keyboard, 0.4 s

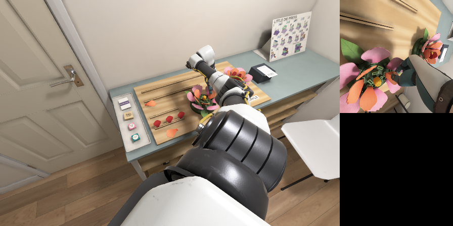R 244 597 607, 19 73 -66, 42 55 72, 0, tips 20 45 124, 16 59 125, 7 45 63, -10 43 57, -22 41 52. Base. Head -53 53. Camera 691, 0 80 60, 100 0 0

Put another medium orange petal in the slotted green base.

> z9 thumb -4 -12 1 index -1 2 1 middle 0 0 5 ring 1 -3 5 little 0 -1 4
